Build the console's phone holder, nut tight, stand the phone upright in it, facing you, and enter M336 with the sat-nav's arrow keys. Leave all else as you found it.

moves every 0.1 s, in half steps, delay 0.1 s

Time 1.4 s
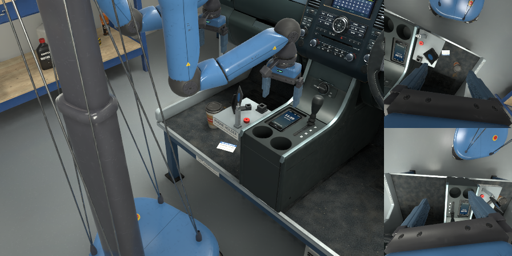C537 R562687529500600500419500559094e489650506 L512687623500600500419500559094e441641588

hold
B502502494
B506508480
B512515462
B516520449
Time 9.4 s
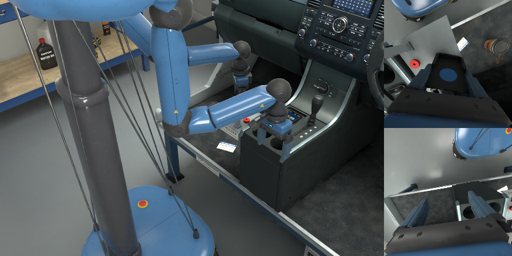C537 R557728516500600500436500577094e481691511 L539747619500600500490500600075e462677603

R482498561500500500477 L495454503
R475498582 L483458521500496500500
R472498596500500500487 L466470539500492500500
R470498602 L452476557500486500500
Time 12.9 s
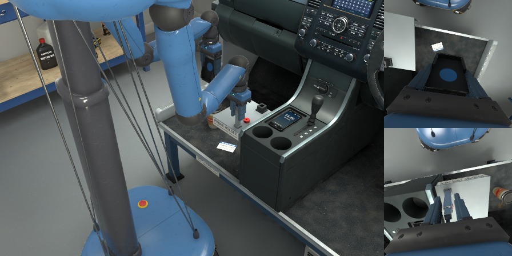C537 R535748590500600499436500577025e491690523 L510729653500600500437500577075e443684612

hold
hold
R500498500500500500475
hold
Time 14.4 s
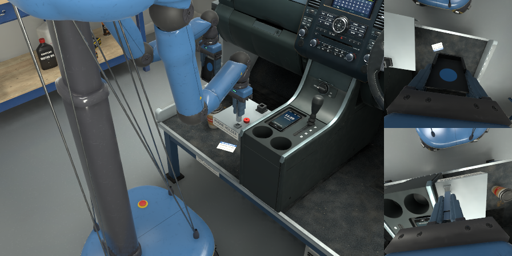C537 R537743591500600500436500577016e492690525 L510729653500600500437500577075e443684612

R567490567
R572490570
R571492568502500499500
R561496557
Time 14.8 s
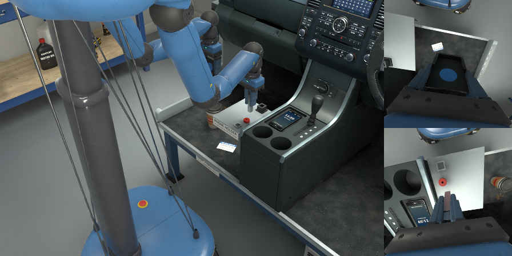C537 R550741605500600499436500577016e504684541 L510729653500600500437500577075e443684612

R550502542
R533504526
R518502512
R507500504
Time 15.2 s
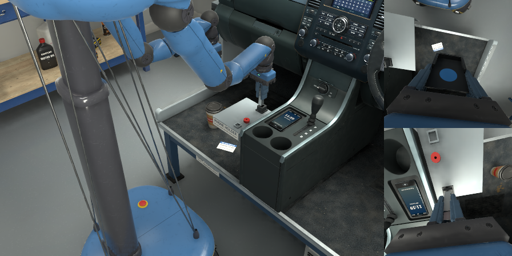C537 R562742615500600500436500577016e514675552 L510729653500600500437500577075e443684612

hold
hold
R496504499
R496510501
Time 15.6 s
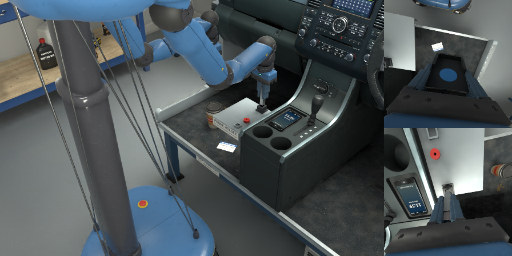C537 R563742616500600500436500577016e514675552 L510729653500600500437500577075e443684612

R496518501
R498522500
R500524500
R498528500
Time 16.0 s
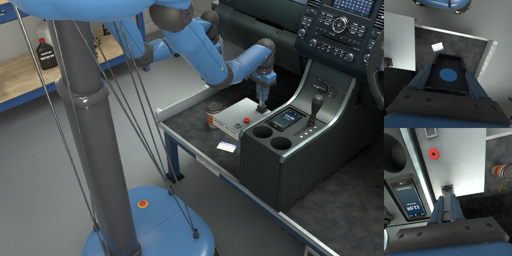C537 R562745616500600500436500577016e514675553 L510729653500600500437500577075e443684612

R500526500
R500524500
R497528497
R497532497
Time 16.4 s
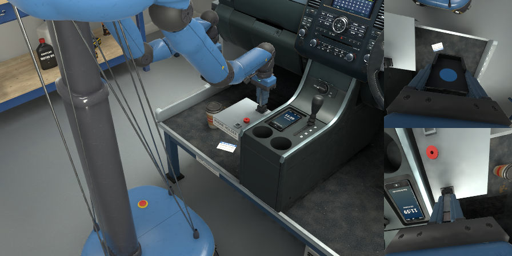C537 R562749616500600500436500577016e515674554 L510729653500600500437500577075e443684612

R497522497
R497512497
R497508497
hold
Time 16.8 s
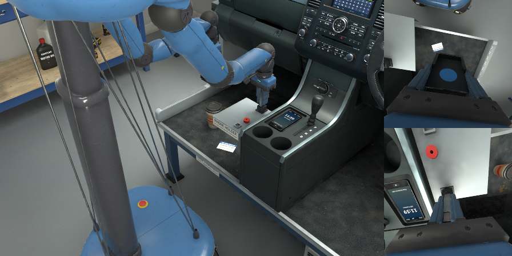C537 R562749616501600501436500577016e515675553 L510729653500600500437500577075e443684612

hold
hold
R496504499
R496502499
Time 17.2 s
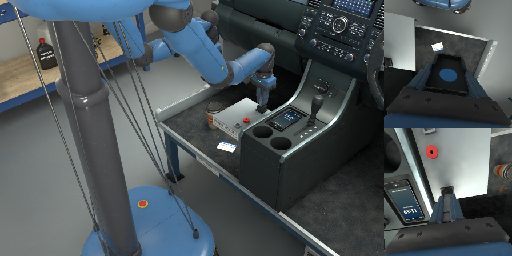C537 R562749616501600501436500577016e515674553 L510729653500600500437500577075e443684612

R496498499
R496494499
hold
hold
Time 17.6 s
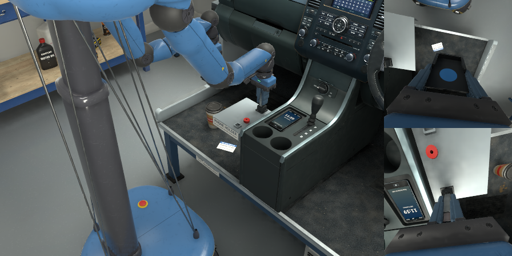C537 R562749616501600501436500577016e514675553 L510729653500600500437500577075e443684612

hold
R498498500500500500500
hold
hold
hold
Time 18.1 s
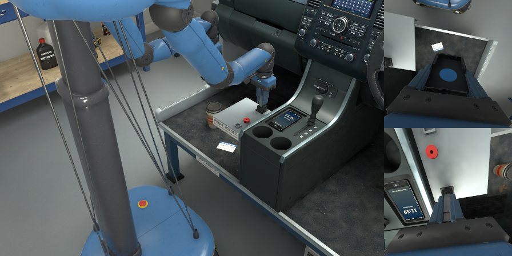C537 R562749616501600501437500577016e514675553 L510729653500600500437500577075e443684612

R500498500
hold
hold
hold
R500500500500500500521
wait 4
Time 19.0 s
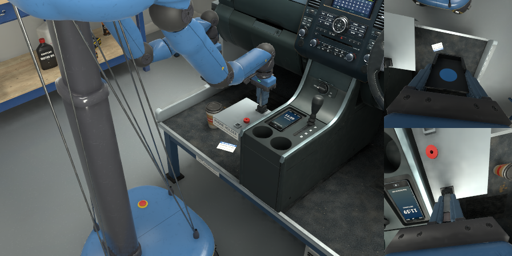C537 R562749616501600501437500577021e515674553 L510729653500600500437500577075e443684612

hold
R498496500
R497490497
R495482495498500501500
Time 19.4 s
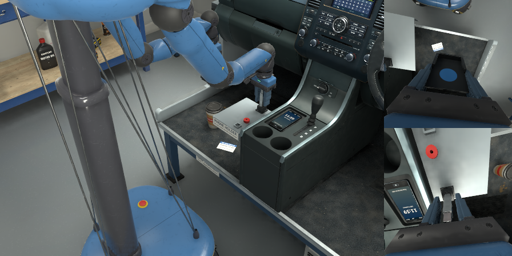C537 R562749616501600501437500577037e514675553 L510729653500600500437500577075e443684612

R493474494
R490468491500500500495
R476474478
R459482466500500500496
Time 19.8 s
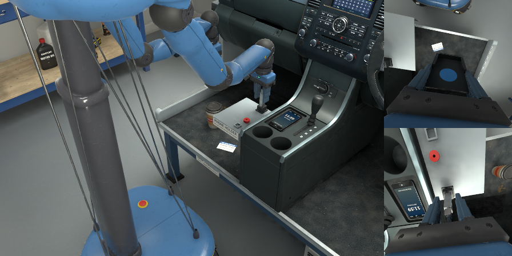C537 R561743615500600500437500577037e513676551 L510729653500600500437500577075e443684612

R442494450
R436502440500500502497
R445506438
R461508446
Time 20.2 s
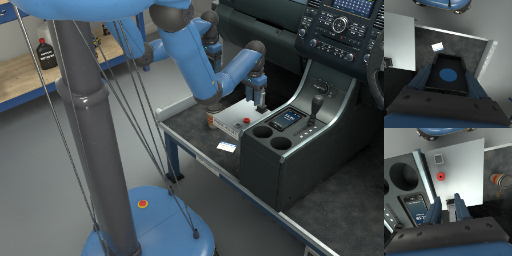C537 R550741604500600500437500577033e503684539 L510729653500600500437500577075e443684612

R478508464
R490504481
R497502493
hold
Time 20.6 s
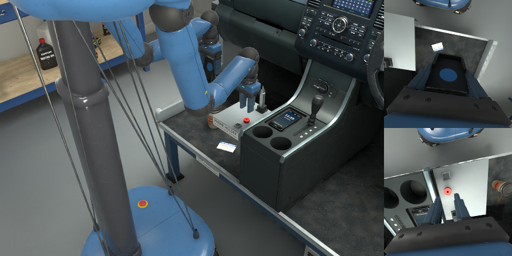C537 R544743596500600500437500577031e497688531 L510729653500600500437500577075e443684612

hold
hold
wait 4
R500500502
hold
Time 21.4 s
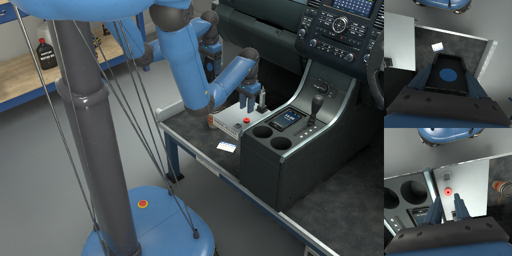C537 R544743596500600500437500577031e497688531 L510729653500600500437500577075e443684612

hold
hold
R500504500
R500514500
R500532502500500498500
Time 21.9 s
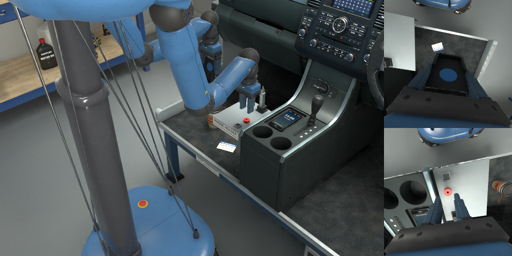C537 R544744596500600500437500577031e497688531 L510729653500600500437500577075e443684612

R501550502
R500554500
R500546500
R500530500
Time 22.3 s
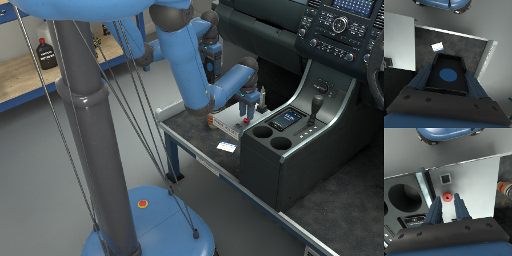C537 R544754596500600500437500577031e498688532 L510729653500600500437500577075e443684612

R500514500
hold
hold
R500500500500500500469
hold
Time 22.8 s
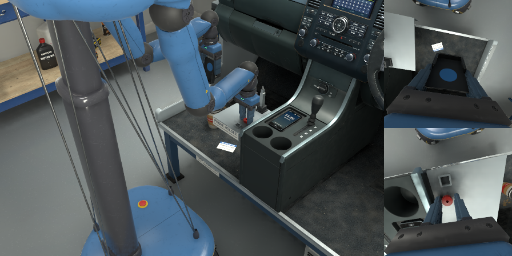C537 R544757596500600500437500577031e498687532 L510729653500600500437500577075e443684612

hold
hold
hold
hold
hold
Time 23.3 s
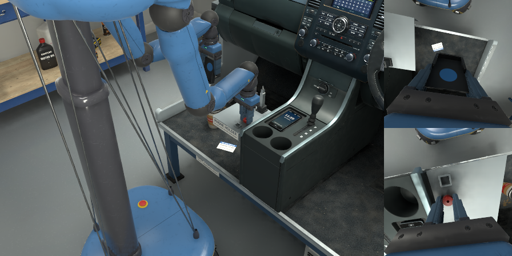C537 R544757596500600500437500577025e498687532 L510729653500600500437500577075e443684612

hold
R500492500 L503498495
R500482498 L511494486
R505466495 L527488471
R516450491500498500500 L543482455
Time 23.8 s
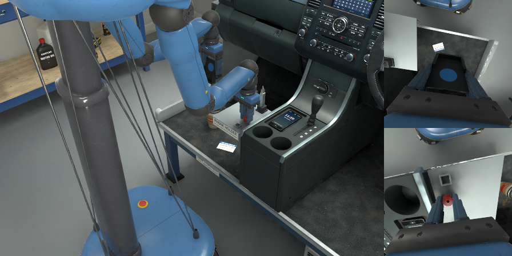C537 R544755596500600500437500577025e498688532 L512728651500600500437500577075e444684612

R537442480500492500500 L559476442
R559440468500486500500 L566474435
R579440461498472500500 L571474432
R590442455498456500500 L571474432
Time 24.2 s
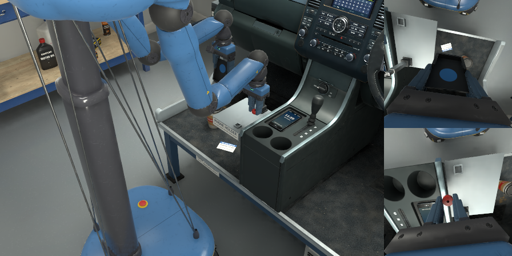C537 R557740590501600500427500569025e502687532 L527723636500600500437500577075e454680609

R598442451498442500500 L569474432
R596446450498430500500 L569474432
R584456456500418500500 L569474432
R567466466500408500500 L567478433
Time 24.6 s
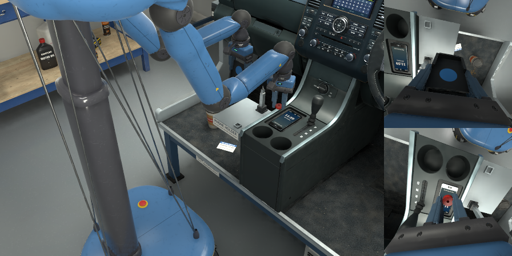C537 R577729580500600500403500523025e513683533 L543717621500600500437500577075e466674605

R542478479498402500500 L562486438
R521486488499400498500 L551492448
R512492493500400498500 L534496467
R510492494500402500500 L516498483
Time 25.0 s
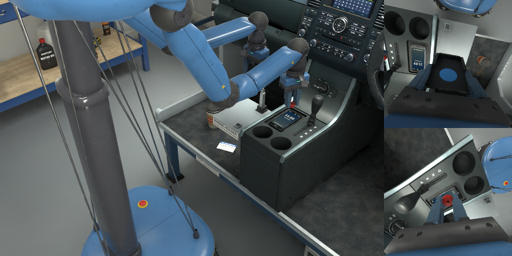C537 R584725576500600500413500450025e518681534 L554715610500600500437500577075e475667601

R507496497498400500500 L505500495
R502498500498398500500
R498500500500398500500
R498500500500400500500
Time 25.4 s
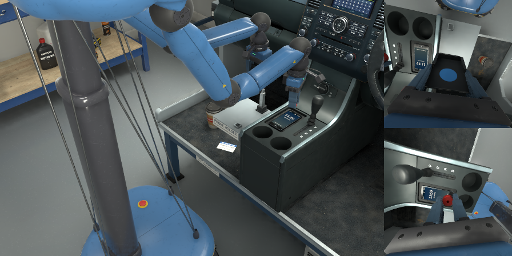C537 R585725576500600500463500407025e519681534 L555715610500600500437500577075e476666601

R500500500500412500500
R500498500500428500500
R500498500500452500500
R498500500500476500500
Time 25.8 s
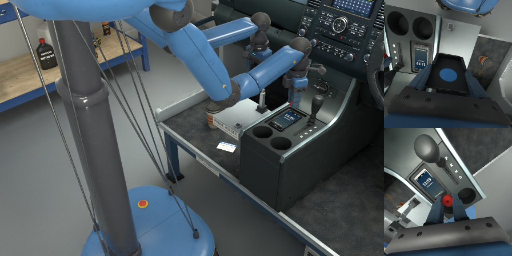C537 R585725576500600500526500403025e519681534 L555715610500600500437500577075e476666601

R498500500500492500500
R500498500500498500500
R500498500
hold
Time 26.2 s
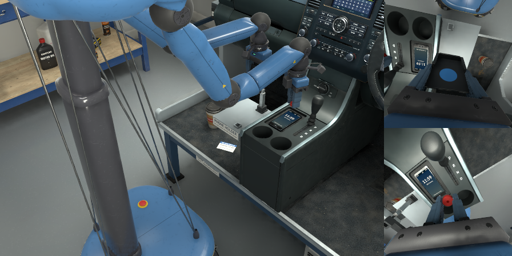C537 R585725576500600500530500405025e519681534 L555715610500600500437500577075e476666601

hold
hold
L500498500
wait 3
L500500502
L500504502500498500500
L500508502
L500510500
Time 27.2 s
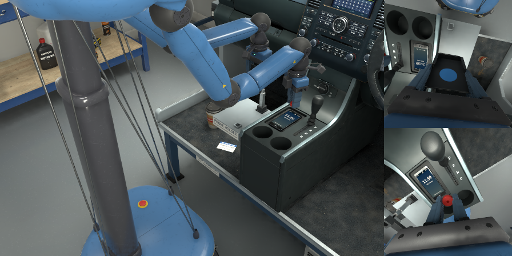C537 R585725576500600500530500405025e519681534 L555716610500600500436500577075e476666601

L500510500
L498510500
L498510500
L500510500
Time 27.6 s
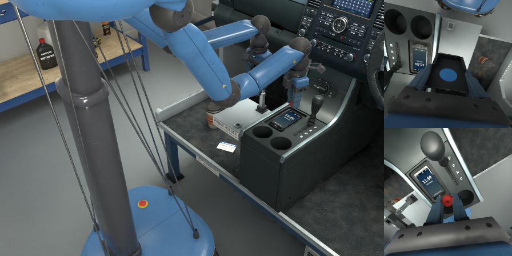C537 R585725576500600500530500405025e519681534 L555719610500600500436500577075e476666601

L500510500
L500508500
L498510500
L500510500
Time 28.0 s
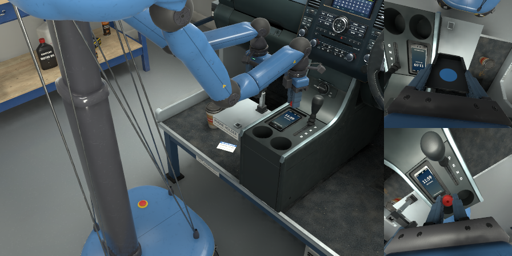C537 R585725576500600500530500405025e519681534 L555721610500600500436500577075e476666601

L498512500
L500516500
L500512502
L500508500
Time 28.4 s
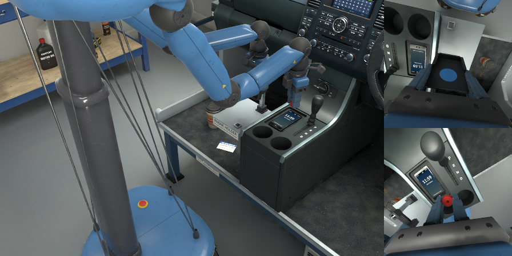C537 R585725576500600500530500405025e519681534 L555724610500600500436500577075e475667601

L498506500
L498504500
hold
L500504502
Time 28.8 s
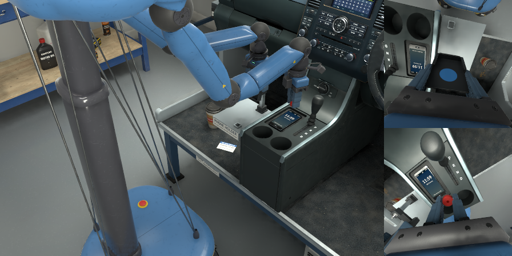C537 R585725576500600500530500405025e519681534 L555725610501600500436500577075e475667601

hold
hold
L500500500500500500500
hold
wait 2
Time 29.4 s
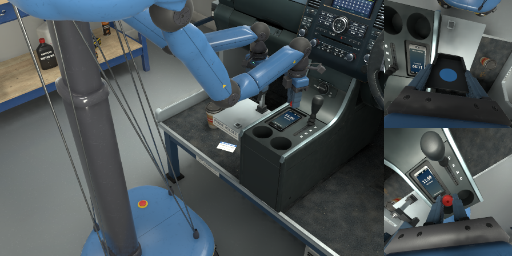C537 R585725576500600500530500405025e519681534 L555725610500600500436500577075e475667601

hold
hold
hold
hold
L500500500500500500513
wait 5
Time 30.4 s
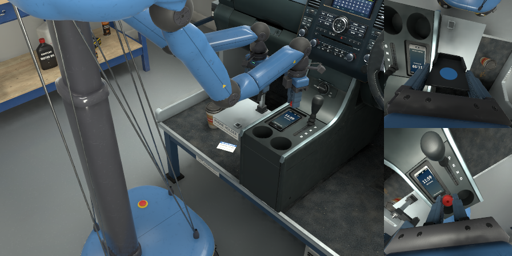C537 R585725576500600500530500405025e519681534 L555725610500600500436500577088e475667601

L500498500
L501498502
L508496508500500502500
L522490521
L533484534
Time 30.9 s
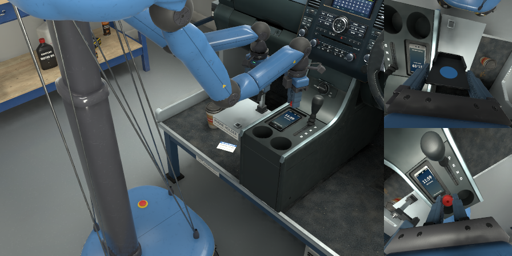C537 R585725576500600500530500405025e519681534 L557724611500600500436500577088e479663602

L535484545
R500500502 L525488551
R497500505 L502494554
R491498514500498500500 L478500552
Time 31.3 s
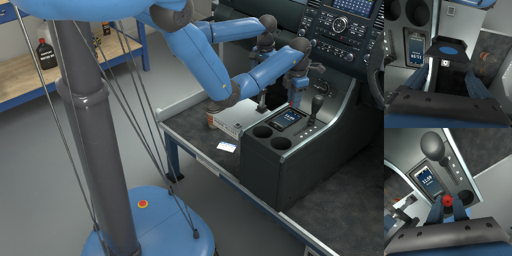C537 R585725576500600500530500405025e518681534 L563721622499600500436500577088e484656608

R480498532500494500500 L448508547
R470496550500490500500 L426512544
R462496565500486500500 L406518542
R459498573502482500500 L394520541
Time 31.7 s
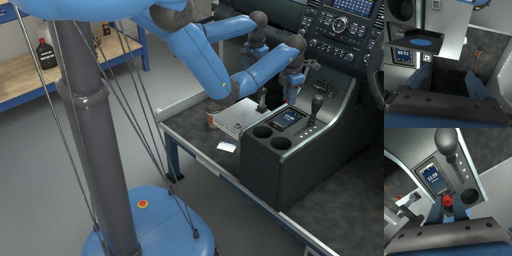C537 R581725583500600500534500406025e517680537 L553723631500600500436500577088e476665610

R458498576502480500500 L388522540
R458498576500478500500 L390520542
R458498576500474500500 L395518545
R459498573502476500500 L404514550
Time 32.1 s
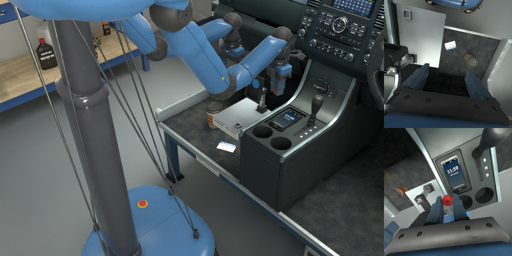C537 R571724601500600500550499413025e515678546 L526728641500600500436500577088e451681610

R461502563502482500500 L422508552
R467504552500486500500 L444504549
R480504534 L468500532
R492502517502498500500 L486500515
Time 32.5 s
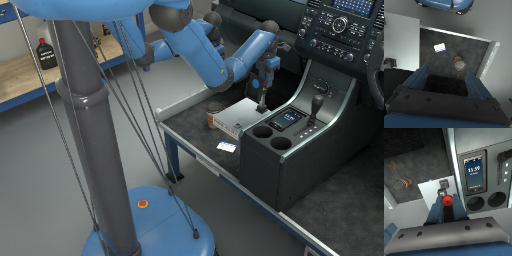C537 R563725613500600500560500420025e514676551 L511729651500600500436500577088e444684611

L497500505
hold
L500498500
hold
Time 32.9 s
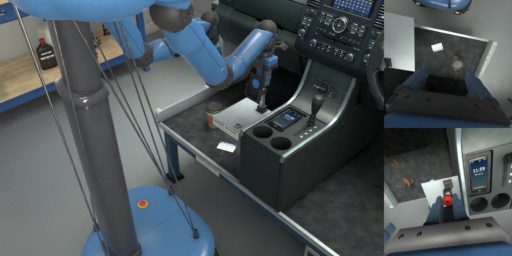C537 R562725616500600501561501421025e514675552 L510729653500600500436500577088e443684612

hold
R500504502498500500500
R498508501
R498510500
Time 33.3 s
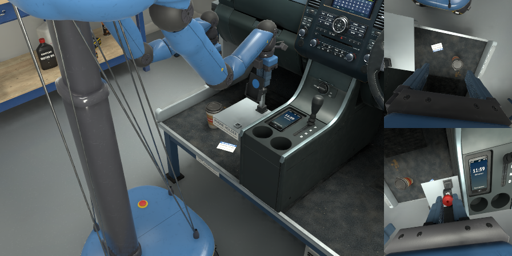C537 R562726616500600500561500421025e514675552 L510729653500600500436500577088e443684612

R500510498
R500510498
R498512500
R500510500
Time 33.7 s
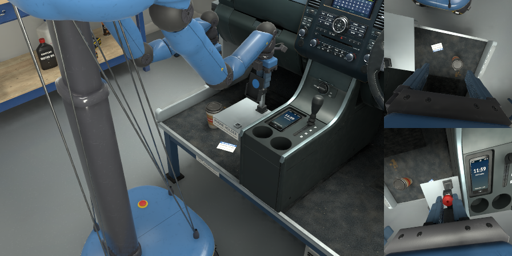C537 R562728616500600500561500421025e514675552 L510729653500600500436500577088e443684612

R498506500
R498504500
hold
hold
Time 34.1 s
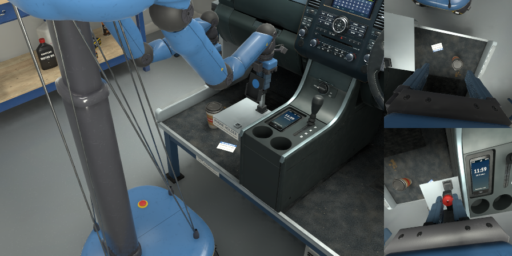C537 R562729616501600500561499421025e514675552 L510729653500600500436500577088e443684612

R498504500500502502500
R498504500500514502500
R498504500500534500500
R498504500500566500500
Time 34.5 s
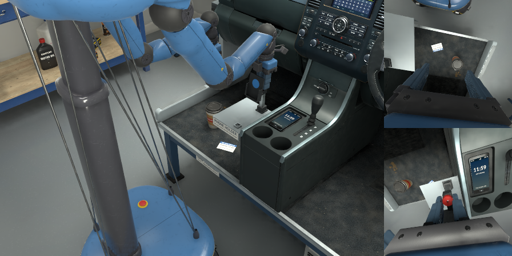C537 R562729616500600500551499414025e514675552 L510729653500600500436500577088e443684612

R498504500500594500500
R498504500500608500500
R498504500500610500500
R498504500500610500500
